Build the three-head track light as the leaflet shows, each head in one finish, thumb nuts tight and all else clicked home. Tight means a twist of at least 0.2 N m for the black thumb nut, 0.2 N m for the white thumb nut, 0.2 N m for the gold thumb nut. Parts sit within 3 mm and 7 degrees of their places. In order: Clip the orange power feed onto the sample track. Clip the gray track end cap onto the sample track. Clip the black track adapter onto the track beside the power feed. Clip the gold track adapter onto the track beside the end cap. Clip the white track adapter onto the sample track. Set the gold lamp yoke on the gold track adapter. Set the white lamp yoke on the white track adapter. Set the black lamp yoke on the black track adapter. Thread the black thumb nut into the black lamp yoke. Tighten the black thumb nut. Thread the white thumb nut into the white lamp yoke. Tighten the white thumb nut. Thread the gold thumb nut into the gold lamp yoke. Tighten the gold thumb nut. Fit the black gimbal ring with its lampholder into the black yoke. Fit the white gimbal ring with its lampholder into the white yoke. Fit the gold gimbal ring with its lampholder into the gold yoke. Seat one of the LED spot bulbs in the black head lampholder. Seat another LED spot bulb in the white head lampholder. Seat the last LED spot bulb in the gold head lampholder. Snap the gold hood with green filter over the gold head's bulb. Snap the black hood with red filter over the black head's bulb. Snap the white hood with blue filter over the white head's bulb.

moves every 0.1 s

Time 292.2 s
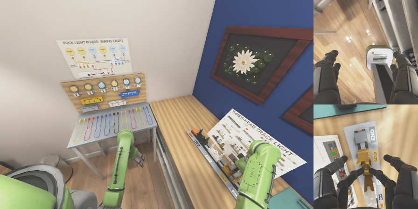C538 R622671307500600500405499469086t518449647i518551646m482515646r482488646e573625249 L466678329500600500597500478126t518574647i518426647m482426647r482574647e460641256

R507499505501439499500
R506499506501439500500m500499500
R504501505500449500500
R502506503500467500500
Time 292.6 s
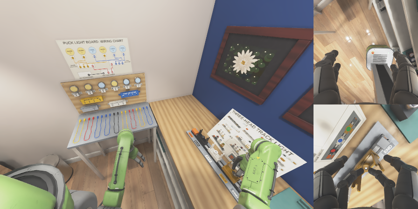C538 R624672309500600500459500409086t518449647i518551646m482513647r482487647e575621251 L466678329500600500597500478126t518574647i518426647m482426647r482574647e460641256

R499508499501497500500
R497508494500531500500m500499500r500499500
R494507492500554500500m500498501r500498501
R492507492499562500500r500498501
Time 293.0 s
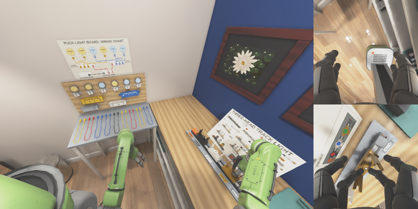C538 R624672309500600501435501424086t518449647i518551646m482513646r482487646e575623251 L466678329500600500597500478126t518574647i518426647m482426647r482574647e461641257

R491507494499563500500m500498502r500497502
R490507496499563500500
R490507498499562501500m500499502r500498502
R491508501499562501500
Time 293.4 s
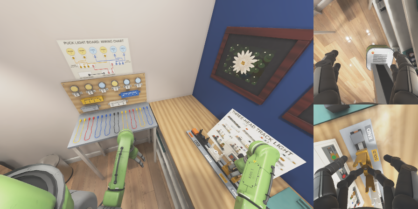C538 R621672307501600501400501503086t518449647i518551646m482511647r482486647e573628249 L466678329500600500597500478126t518574647i518426647m482426647r482574647e461641257

R493505502499552501500
R495500501499535501500m500502499r500501499
R500498499499505501500m500505499r500502499
R504498498499471500500m500506498r500502498
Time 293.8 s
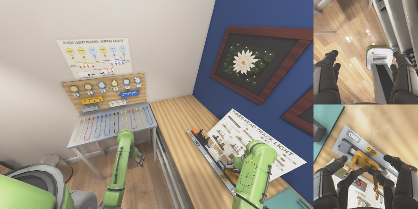C538 R618672307500600500412500548086t518449647i518551646m482512646r482487646e572630249 L466678329500600500597500478126t518574647i518426647m482426647r482574647e460641256

R507498496499448500500m500502500r500501500
R507498497500440500500m500499500r500499500
R508499499500439500500m500498501r500499501
R508499502500439500500
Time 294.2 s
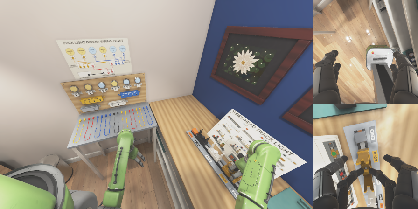C538 R622671307500600500405500469086t518449647i518551646m482514646r482488646e573626249 L466678329500600500597500478126t518574647i518426647m482426647r482574647e460641256

R507500505500439500500
R506499507501439500500m500499500
R504502505501449499500
R502506503501467499500
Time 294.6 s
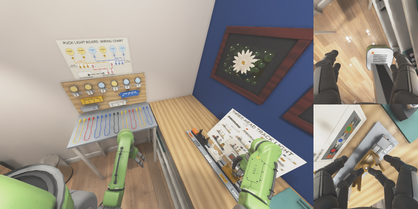C538 R624672309500600500460500409086t518449647i518551646m482513647r482487647e575621251 L465678329500600500597500478126t518574647i518426647m482426647r482574647e460641256

R499508499500497500500
R496508494500531500500
R494507492500554500500m500499501r500499501
R492507492499562500500m500499502r500498501
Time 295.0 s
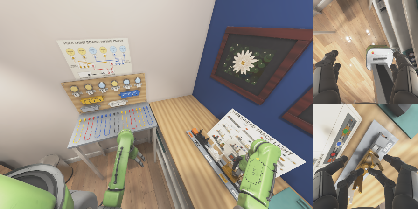C538 R624672309501600501435501424086t518449647i518551646m482513646r482487646e575624251 L466678329500600500597500478126t518574647i518426647m482426647r482574647e461641257

R491507494499563501500
R490507496499563501500m500500503r500498502
R490507498499562501500r500498502
R490508501499562501500
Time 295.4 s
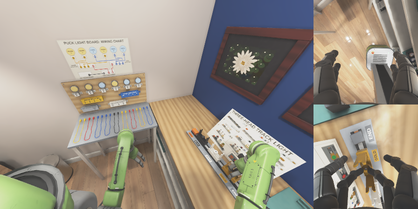C538 R621672307500600501400500503086t518449647i518551646m482511647r482486647e573629249 L466678329500600500597500478126t518574647i518426647m482426647r482574647e461641257

R492505502499553501500
R495500501498535501500m500504499r500501499
R498498501498518501500m500508499r500503498
R499498500m500508498r500503497
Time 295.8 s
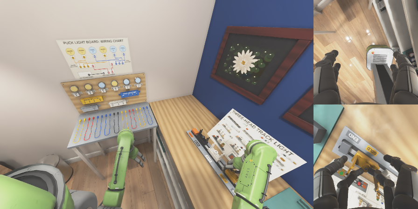C538 R618672307500600500416500554086t518449647i518551646m482514647r482487646e572630249 L466678329500600500597500478126t518574647i518426647m482426647r482574647e460641256

R499498499500502500500m500502499r500500499
Rm500498500r500499501e496483495
Rm500496501
R501499498500487500500r500499501
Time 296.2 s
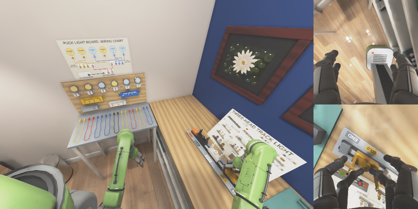C538 R618671307500600500417500555086t518449647i518551646m482515646r482488646e572630249 L466678329500600500597500478126t518574647i518426647m482426647r482574647e460641256

R505500497500463500500
R508500497500446500500
R509500498500440500500
R508499500500439500500
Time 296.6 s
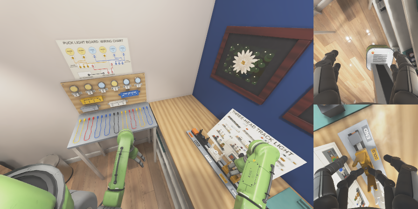C538 R621672306500600499400500491086t518449647i518551646m482513647r482487646e573627249 L466678329500600500597500478126t518574647i518426647m482426647r482574647e460641256

R508499502501439500500
R507499504501439500500
R506499506501439499500
R504502506500449499500
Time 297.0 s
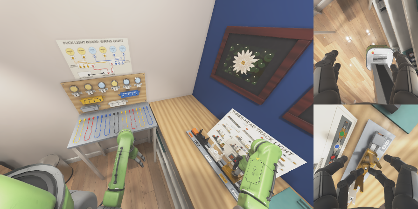C538 R624671308500600500444500417086t518449647i518551646m482513647r482487646e575623251 L466678329500600500597500478126t518574647i518426647m482426647r482574647e460641256

R502507503500467499500
R500507499501497500500
R497507494500531500500r500499501
R495507492500554500500m500500501r500498501
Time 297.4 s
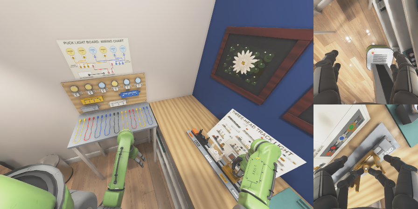C538 R625672309500600501452501412086t518449647i518551646m482513646r482487646e576623251 L466678329500600500597500478126t518574647i518426647m482426647r482574647e461641256

R493507492499562500500m500500502r500498502
R491507494499563500500
R490507496499563500500m500499503r500497503
R490507498499563501500r500496503
